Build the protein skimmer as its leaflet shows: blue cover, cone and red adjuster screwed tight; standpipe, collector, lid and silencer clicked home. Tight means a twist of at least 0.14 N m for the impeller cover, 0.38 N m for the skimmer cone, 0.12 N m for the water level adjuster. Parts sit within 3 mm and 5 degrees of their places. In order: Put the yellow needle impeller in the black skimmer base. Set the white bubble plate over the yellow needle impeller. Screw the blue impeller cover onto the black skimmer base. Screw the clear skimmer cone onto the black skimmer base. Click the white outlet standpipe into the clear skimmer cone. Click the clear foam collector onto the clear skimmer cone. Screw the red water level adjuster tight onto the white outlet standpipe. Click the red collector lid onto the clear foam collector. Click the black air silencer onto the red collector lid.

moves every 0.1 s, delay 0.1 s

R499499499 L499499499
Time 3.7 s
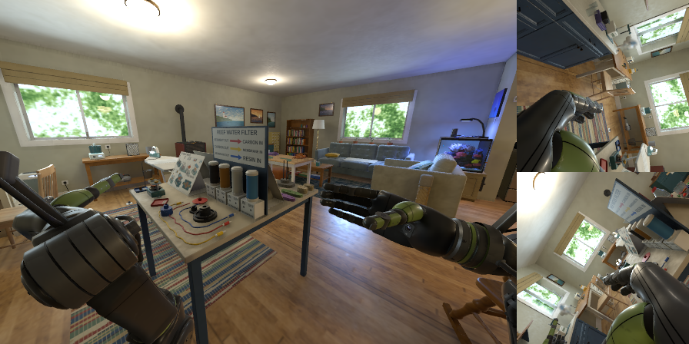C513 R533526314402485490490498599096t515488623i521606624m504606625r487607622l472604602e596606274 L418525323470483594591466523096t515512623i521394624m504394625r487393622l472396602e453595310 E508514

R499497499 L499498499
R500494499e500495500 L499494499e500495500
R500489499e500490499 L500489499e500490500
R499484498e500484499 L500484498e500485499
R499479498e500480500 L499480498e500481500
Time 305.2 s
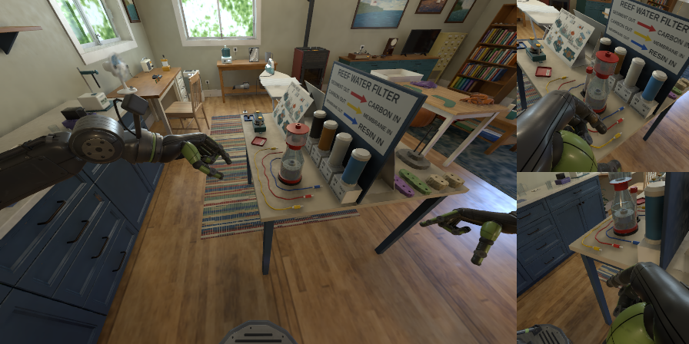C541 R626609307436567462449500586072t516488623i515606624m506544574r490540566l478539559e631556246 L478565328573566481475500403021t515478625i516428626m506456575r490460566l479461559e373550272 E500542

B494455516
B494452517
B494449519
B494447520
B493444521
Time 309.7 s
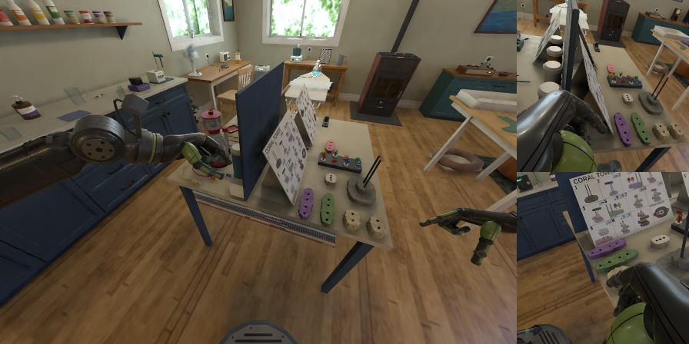C541 R626609307436567462449500586072t516488623i515606624m506544574r490540566l478539559e631556246 L478565328573566481475500403021t515478625i516428626m506456575r490460566l479461559e372550272 E500542

B494449519
B493445520
B493443521
B493440522
B493440522
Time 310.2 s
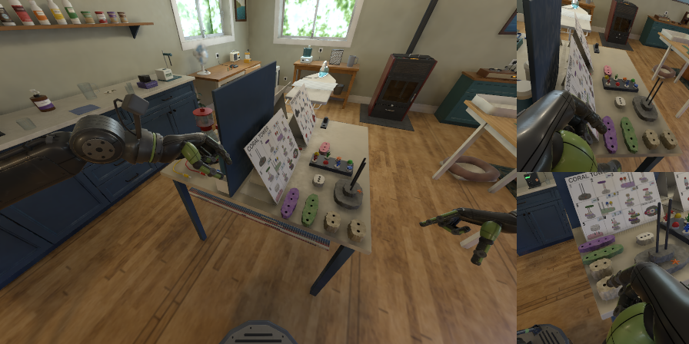C541 R626609307436567462449500586072t516488623i515606624m506544574r490540566l478539559e630556246 L478565328573566481475500403021t515478625i516428626m506456575r490460566l479461559e372550273 E500542

B492439523
B492437524
B492436524
B493436523
B493436523
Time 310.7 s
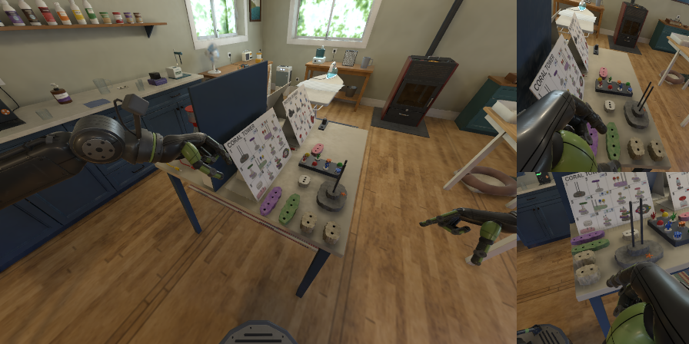C541 R625609307436567462449500586072t516488623i515606624m506544574r490540566l478539559e629556246 L478565328573566481475500403021t515478625i516428626m506456575r490460566l479461559e371550273 E500542

B492436524
B492437524
B493439523
B493440522
B493441522
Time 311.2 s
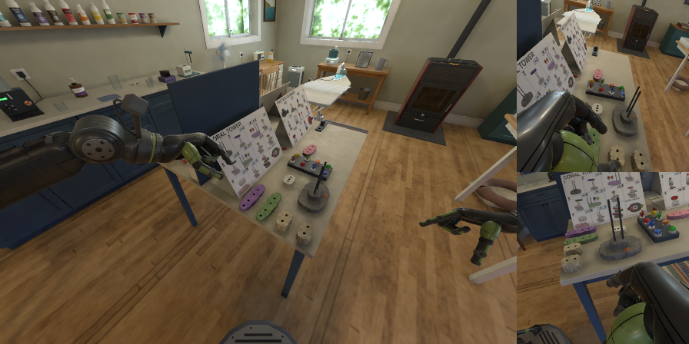C541 R625609307436567462449500586072t516488623i515606624m506544574r490540566l478539559e629556246 L478565328573566481475500403021t515478625i516428626m506456575r490460566l479461559e371550273 E500542

B493444521
B493445520
B493449519
B494451518
B494454517
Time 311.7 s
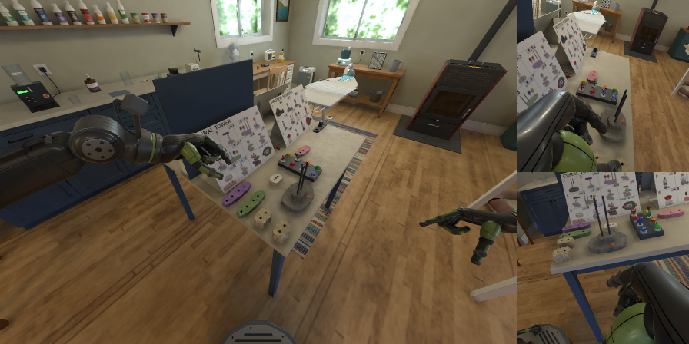C541 R625609307436567462449500586072t516488623i515606624m506544574r490540566l478539559e629556246 L478565328573566481475500403021t515478625i516428626m506456575r490460566l479461559e371550273 E500542

B495457516
B495462514
B495466512
B496469511
B497474510
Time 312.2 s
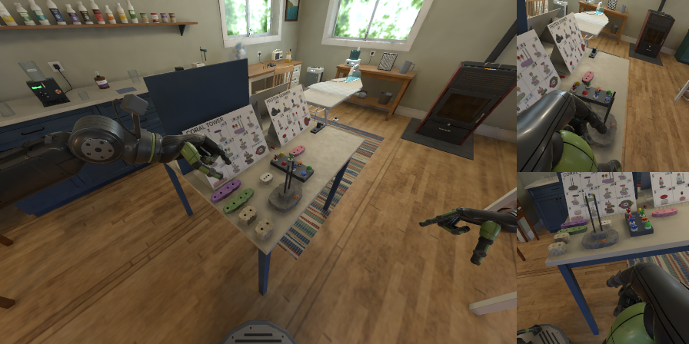C541 R625609307436567462449500586072t516488623i515606624m506544574r490540566l478539559e630555246 L477565328573566481475500403021t515478625i516428626m506456575r490460566l479461559e372550272 E500542

B497478509
B497482507
B498487505
B499492503
hold
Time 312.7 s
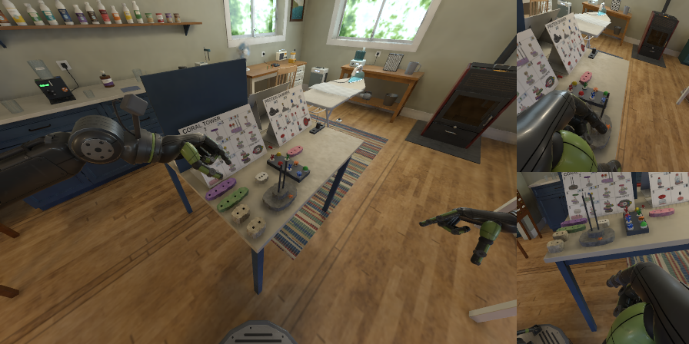C541 R625609307436567462449500586072t516488623i515606624m506544574r490540566l478539559e631555246 L477565328573566481475500403021t515478625i516428626m506456575r490460566l479461559e373550271 E500542

B500497502
B502494504
B503489508
B504483512
B505478517
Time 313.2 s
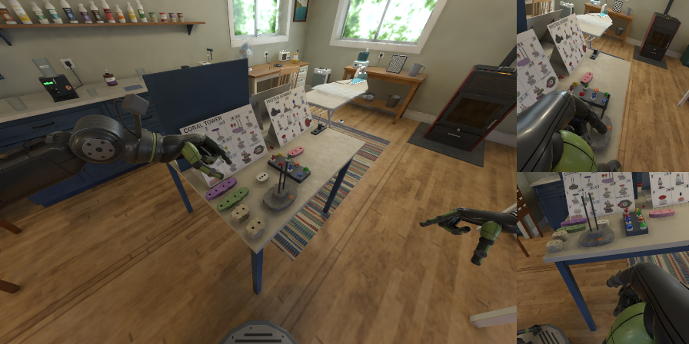C541 R626609307437567462449501586072t516488623i515606624m506544574r490540566l478539559e633556246 L478565328573566481475500403021t515478625i516428626m506456575r490460566l479461559e375550272 E500542

B507473520
B508469524
B509465527
B510460530
B511456533
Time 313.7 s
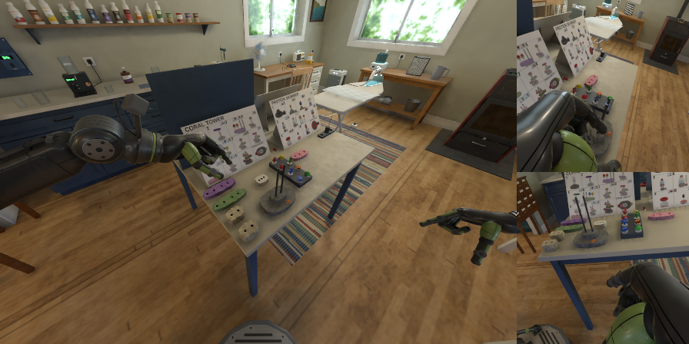C541 R626609307436567462449500586072t516488623i515606624m506544574r490540566l478539559e631556245 L478565328573566481475500403021t515478625i516428626m506456575r490460566l479461559e373550272 E500542

B512453535
B514449538
B514447541
B515444543
B516442544
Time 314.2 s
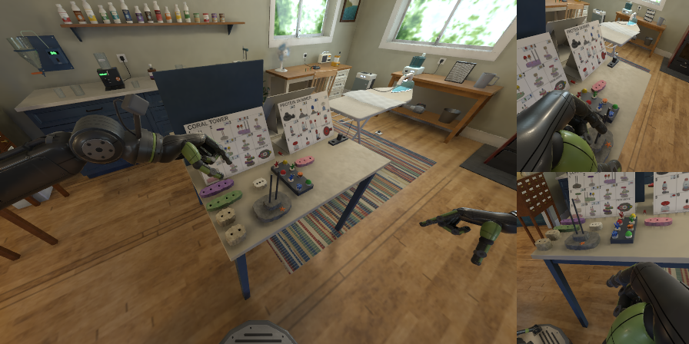C541 R625609307436567462449500586072t516488623i515606624m506544574r490540566l478539559e630556244 L478565328573566481475500403021t515478625i516428626m506456575r490460566l479461559e372550273 E500542

B517440545
B517439546
B517438547
B517437548
B517438548
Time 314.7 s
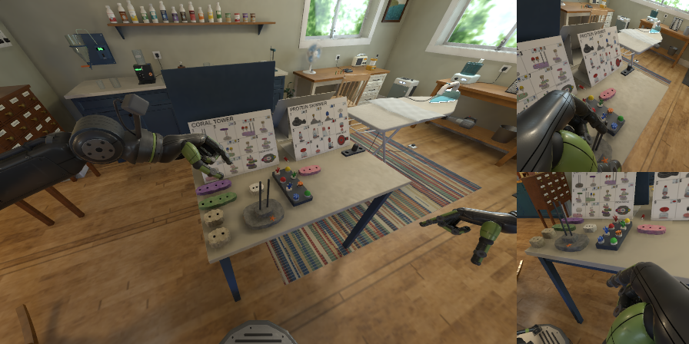C541 R625609307436567462449500586072t516488623i515606624m506544574r490540566l478539559e629556244 L478565328573566481475500403021t515478625i516428626m506456575r490460566l479461559e371550273 E500542

B517438547
B517439546
B517439547
B516441545
B515443543
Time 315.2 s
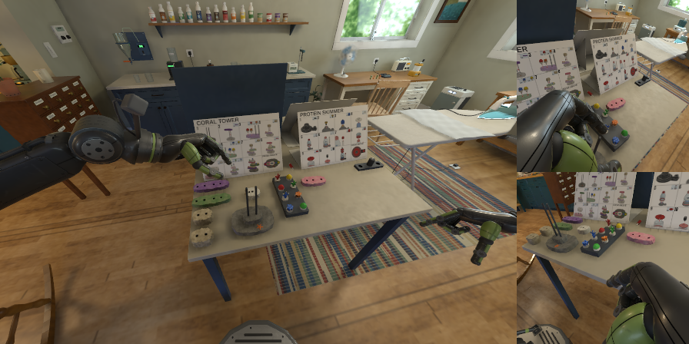C541 R625609307436567462449500586072t516488623i515606624m506544574r490540566l478539559e629556244 L478565328573566481475500403021t515478625i516428626m506456575r490460566l479461559e371550273 E500542

B514446541
B514449539
B513451537
B512455534
B511459531
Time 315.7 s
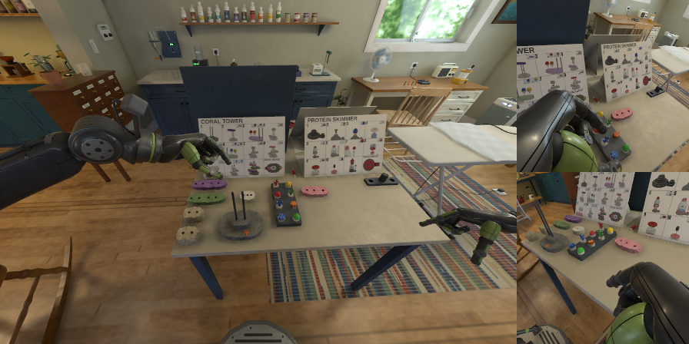C541 R625609307436567462449500586072t516488623i515606624m506544574r490540566l478539559e630555244 L478565328573566481475500403021t515478625i516428626m506456575r490460566l479461559e372550272 E500542

B509463528
B508467525
B507472521
B506476518
B505481514
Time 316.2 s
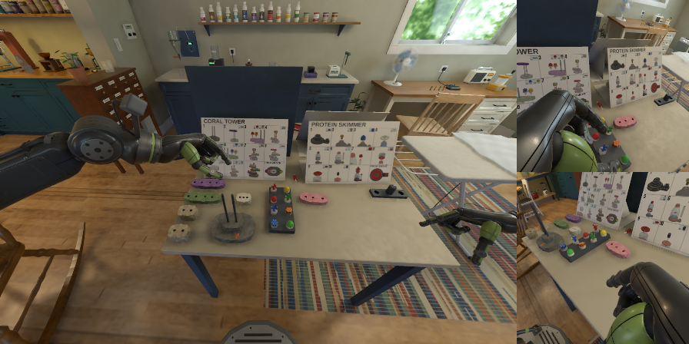C541 R625609307436567462449500586072t516488623i515606624m506544574r490540566l478539559e631555245 L477565328573566481475500403021t515478625i516428626m506456575r490460566l479461559e372550271 E500542

B503487510
B502492506
hold
hold
hold
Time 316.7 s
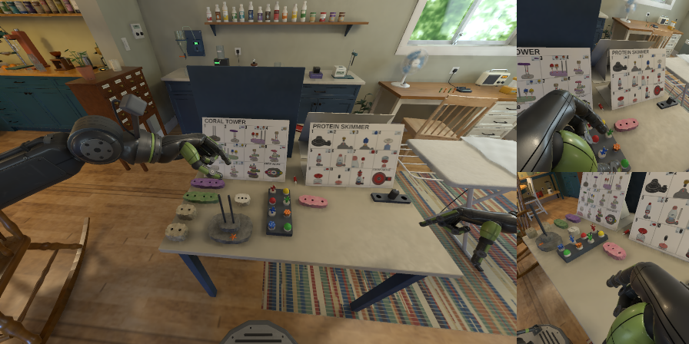C541 R625609307436567462449500586072t516488623i515606624m506544574r490540566l478539559e632555246 L477565328573566481475500403021t515478625i516428626m506456575r490460566l479461559e373550271 E500542

hold
hold
R505496504500504500500t499502501i500498501
R511490511500510500500t499505501i500496501
R520483520500518500500t499504501i500496501
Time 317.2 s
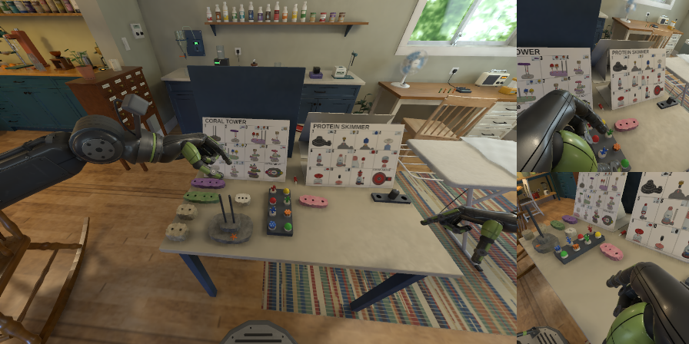C541 R627608309435567465453501588070t515489623i515605624m506544574r490540566l478539559e632556246 L478565328573566481475500403021t515478625i516428626m506456575r490460566l479461559e374550271 E500542

R527479528500524501500t500506502i500495502
R531476534501528501500t500512503i500489503m500500498r500500498l501500499
R532476537501530501500t500503500i500494500m501500500r501500500l501500500
R531478539500531501500t500500499m500500501r500500501
R529480541500531501500t500497498m500500501r500500501
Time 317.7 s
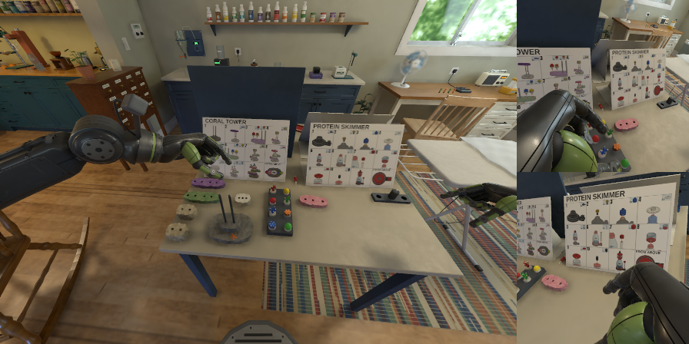C541 R642597328425566499499500600054t515499626i515593627m506544573r490540565l479539559e632555248 L478565328573566481475500403021t515478625i516428626m506456575r490460566l479461559e374550271 E500542

R527485544500532500500t500501499i500499499
R524491546501533500500t500504500i500495500
R517505541501534500500t500505500
R510517533500535500500t500505500i500494500
R503520519501527500500t500504500
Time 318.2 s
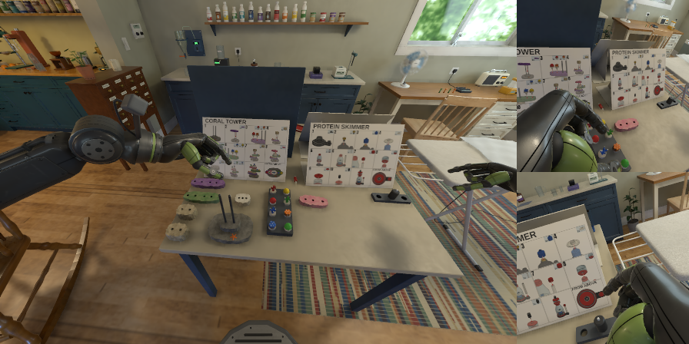C541 R655595353437565542557501582051t515501625i515590625m506544574r490540566l479539559e632555249 L478565328573566481475500403021t515478625i516428626m506456575r490460566l479461559e374550271 E500542

R498517508501517499500t500504500
R496518503500513499500t500503500i500496500
R496517502500512500500t501509500i501490500m500500498r500500498l500500499
R497518502500512500500t500502500i500501500m500499500r499500500l500500501
R496517503501512500500t500503500i500501500m500500501r500500501
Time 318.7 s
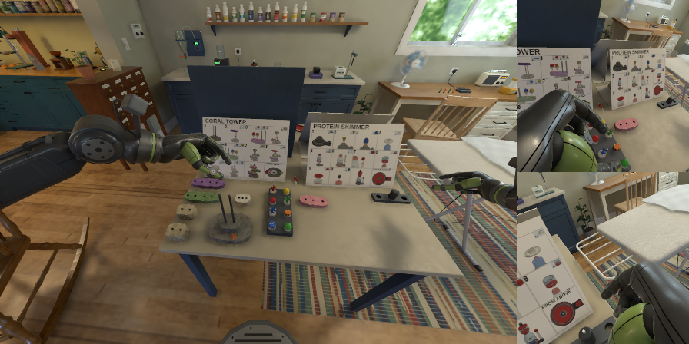C541 R656606358454565560579501561039t515509625i515581625m506544573r490540565l479539559e633555246 L478565328573566481475500403021t515478625i516428626m506456575r490460566l479461559e374550271 E500542

R495513502501509500500m500500501r500500501
R496509501500506500500
R497508500500505500500
R496508499500505500500
R497508499500506500500
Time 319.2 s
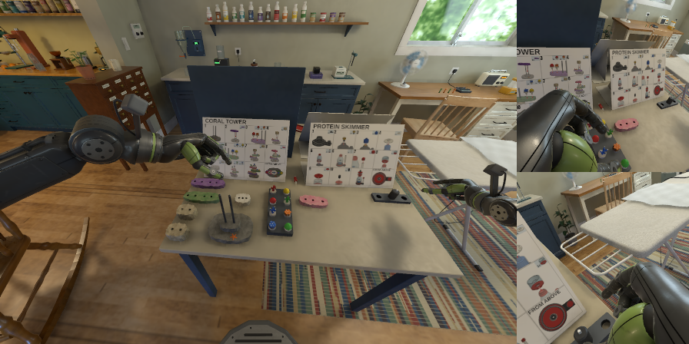C541 R654613360462565566587500550039t515510625i515584625m506544574r490540566l479539560e632555247 L478565328573566481475500403021t515478625i516428626m506456575r490460566l479461559e374550271 E500542

R497508500500506500500
R497508500501505500500
R497508500501505500500
R497508500500506500500
R497508500500506500500
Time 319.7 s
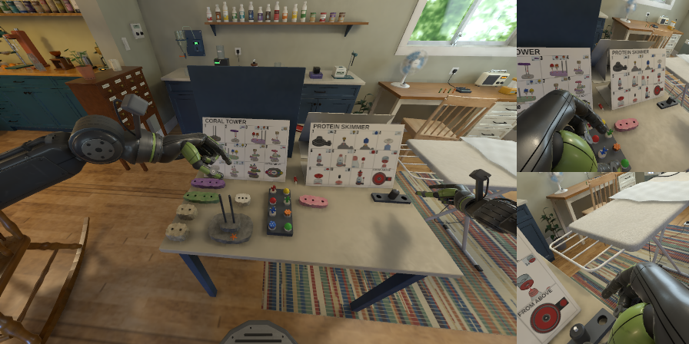C541 R653619360469565570591500541039t515510625i515584625m506544574r490540566l479539560e632557248 L478565328573566481475500403021t515478625i516428626m506456575r490460566l479461559e374550271 E500542

R497508500500505500500
R495515502500508500500t500502500i500497500
R492529507501514500500t500509500i500490500m500500498r500500498l500500498
R490535512501514500500t500503500i500496500m501500500r500500499l500500499
R493525514501508500500t501511499i501489499m500500498r500500498l500500498
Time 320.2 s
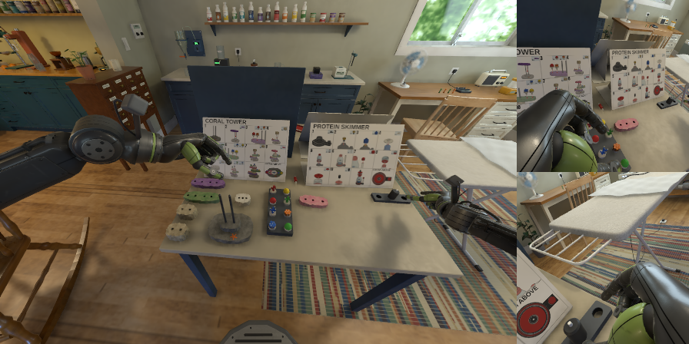C541 R651630363481564574597500524032t515514625i515579625m506544573r490540565l479539559e631563252 L478565328573566481475500403021t515478625i516428626m506456575r490460566l479461559e374550271 E500542

R497511510t500497500i500504500m500500501r500500501l500500501e494509515
R498503503
R499498500
hold
hold
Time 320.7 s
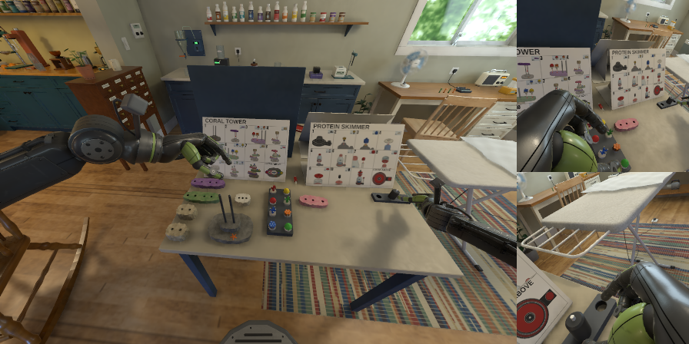C541 R650635366485564575598500520034t515513625i515581625m506544574r490540566l478539560e628569258 L478565328573566481475500403021t515478625i516428626m506456575r490460566l479461559e374550271 E500542

hold
hold
R499497498
R498496497
hold
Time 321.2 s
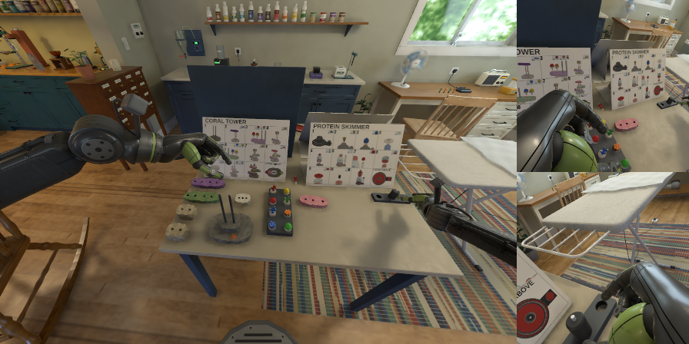C541 R650634366485564575598500520035t515513625i515581625m506544574r490540566l478539560e628569258 L478565328573566481475500403021t515478625i516428626m506456575r490460566l479461559e374550271 E500542

hold
hold
R499501504t500501500i500499500
R498505510
R497508514e491515513
R496509516e490516515
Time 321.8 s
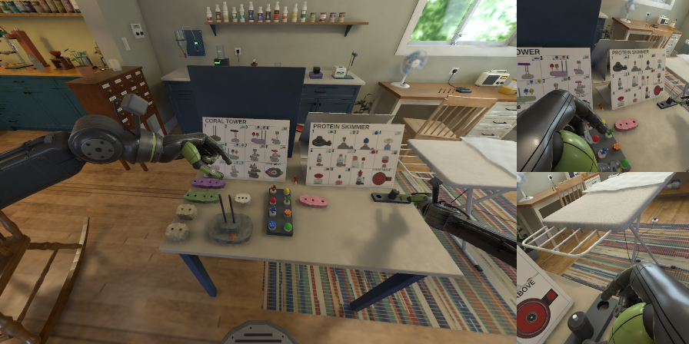C541 R649636368485564575598500520034t515513625i515581625m506544574r490540566l478539560e627570260 L478565328573566481475500403021t515478625i516428626m506456575r490460566l479461559e374550271 E500542

R496510515e489516515
R496508514e489516514
R498508509e490512512
R498506507e492509510
R498502504
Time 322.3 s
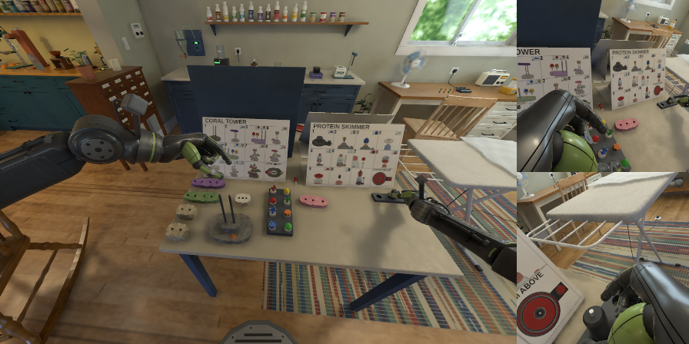C541 R648642376485564575598500520034t515513625i515580625m506544574r490540566l478539560e621578267 L478565328573566481475500403021t515478625i516428626m506456575r490460566l479461559e374550271 E500542

hold
hold
Rt500505500i500495500
hold
Ri500495500
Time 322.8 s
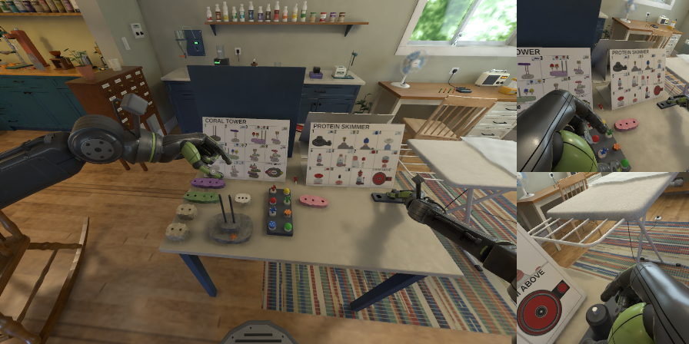C541 R648642378485564575598500520031t515515625i515578625m506544574r490540566l478539560e620579269 L478565328573566481475500403021t515478625i516428626m506456575r490460566l479461559e374550271 E500542

Rt500504500i500495500
Rt500504500i500495500
Rt500504500
Rt500505500i500496500
Rt500505500i500496500
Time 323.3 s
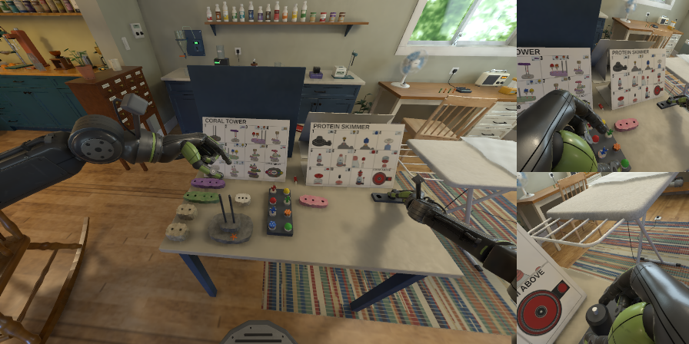C541 R648642377485564575598500520021t515521625i515571625m506544574r490540566l478539560e620579268 L478565328573566481475500403021t515478625i516428626m506456575r490460566l479461559e374550271 E500542

Rt500505500i500496500
Rt500505500i500495500
Rt500505500i500495500
Rt500507498i500493498
Rt502521493i503480493m500500497r500500497l501500498
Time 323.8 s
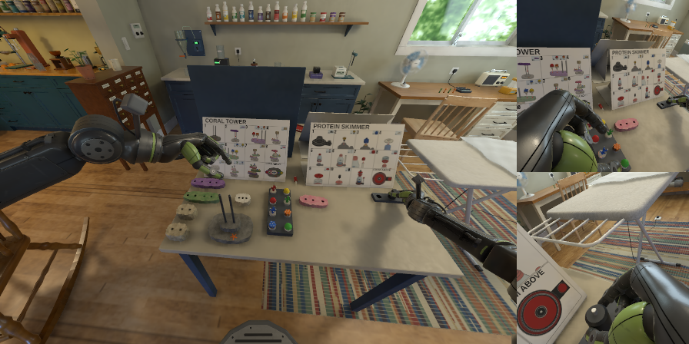C541 R648642377485564575598500520014t515526625i515568626m506544574r490540566l478539560e620579268 L478565328573566481475500403021t515478625i516428626m506456575r490460566l479461559e374550271 E500542

Rt503534486i505468486
Rt504536484i506466484m500500497r500500497l501500497
Rt504536484i505465484m500500497r500500497l501500497
Ri504465483m500500497r500500497
Rm500500497r500500497l500500498
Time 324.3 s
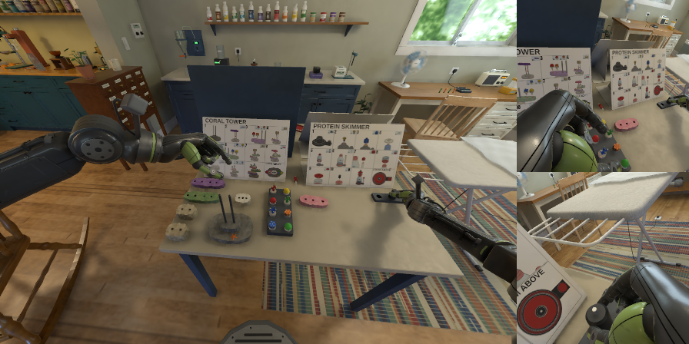C541 R648642377485564575598500520011t515529624i516567625m506544570r490540562l479540556e620579268 L478565328573566481475500403021t515478625i516428626m506456575r490460566l479461559e374550271 E500542

Rm500500497r500500497l500500498
hold
Rm500500497r500501497l500501498
R500498498
Rt505535484m500500497l500501498
hold
R500498499m500501498r500501499l500501499
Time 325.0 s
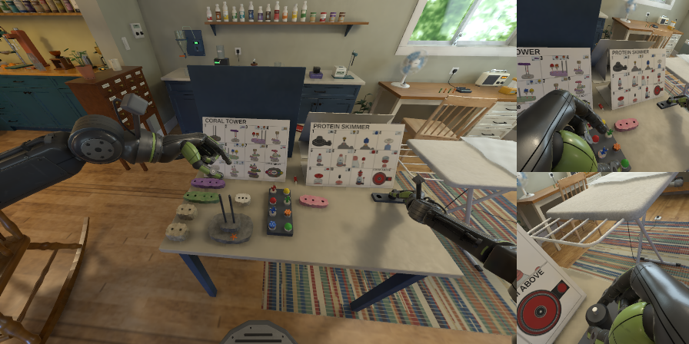C541 R648642377485564575598500520011t515529624i516567625m506544564r490541557l479541552e621579268 L478565328573566481475500403021t515478625i516428626m506456575r490460566l479461559e374550271 E500542

hold
hold
R499490499r499501499 L493499499500502500500
R498480499 L485499500500504500500
R492467498499495500500 L472499500500508501500
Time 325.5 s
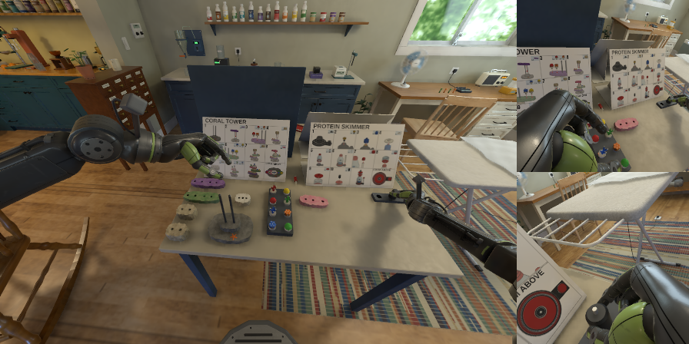C541 R648641377485564575598500520012t516529624i516567625m506545563r490542556l478542551e621578268 L477565328573566480474500403021t515478625i516428626m506456575r490460566l479461559e374550270 E500542

R483458497499488500500 L461499500501511501500
R472455497499480500500 L457498501501512500500
R463459496499475500500 L460498501500512500500
R466467497499476500500 L472498500500510501500
R473475498499480500500e505477497 L485499500501506501500
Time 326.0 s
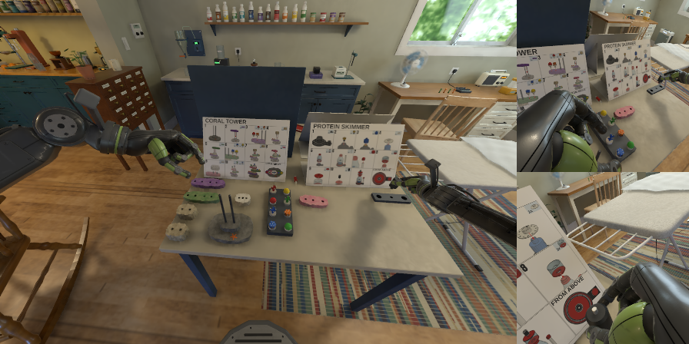C541 R637621376466565568590501544012t516529624i516567625m506545563r490542556l478542551e628565260 L458564329568566468457500410021t515478625i516428626m506456575r490460566l479461559e371553264 E500542

R477478498499483500500e503478500 L491499500501503500500e500498499
R480479497499486500500 L494499499
R483482497500488500500 L497498498500501500500
R487489498500491500500
R493494499 L499499499
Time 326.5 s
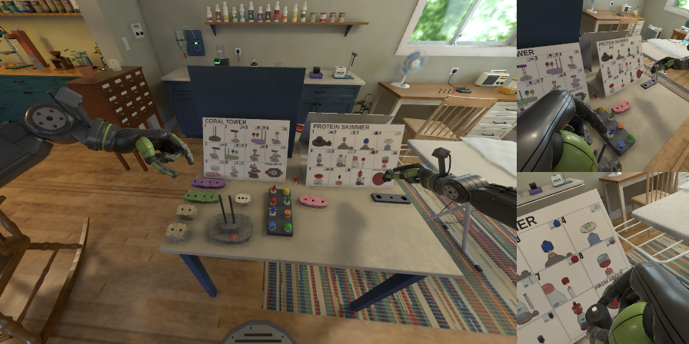C541 R624610374448566554573501569012t516529624i516567625m506545563r490542556l478542551e630556258 L453564328565567464451500413021t515478625i516428626m506456575r490460566l479461559e370553263 E500542

hold
hold
hold
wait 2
L499498498
R499499499 L499498497
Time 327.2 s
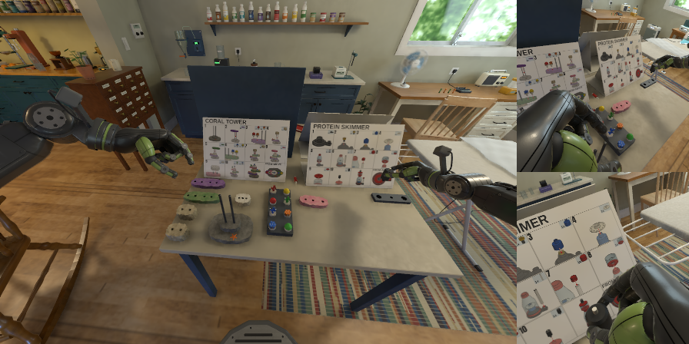C541 R623609374446566552570501571012t516529624i516567625m506545563r490542556l478542551e630555258 L453564328565567463451500413021t515478625i516428626m506456575r490460566l479461559e370553263 E500542

hold
hold
hold
B500501499
Rt506535484r500501500 B499505497
B498510492
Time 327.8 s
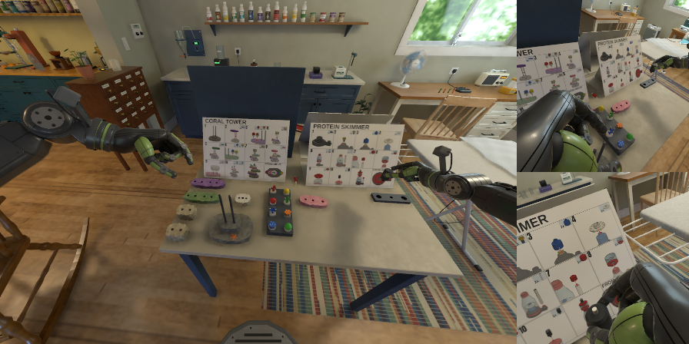C541 R622609374446566552570502571012t516529624i516567625m506545563r490542556l478542551e630555258 L453564328565567463451500413021t515478625i516428626m506456575r490460566l479461559e370553262 E500542

R497497498 B496517488
B495523484
B494528480
B493533475
B492539471
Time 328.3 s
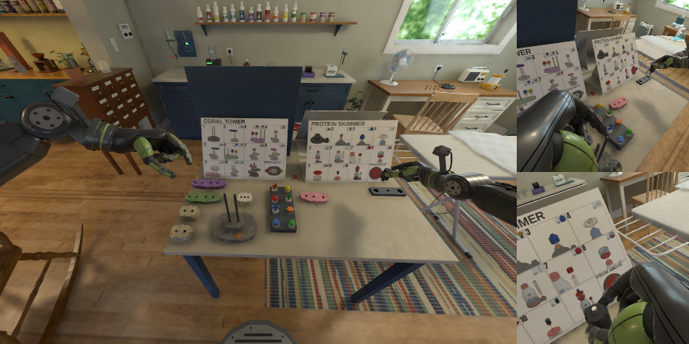C541 R622609374446566552570501571012t517529624i516567625m506545563r490543556l478542551e631555260 L452564328565567464451500413021t515478625i516428626m506456575r490460566l479461559e371553261 E500542

L500499499 B492544468
B491548465
B490552462
Rt503535484 B489556459
B489559457
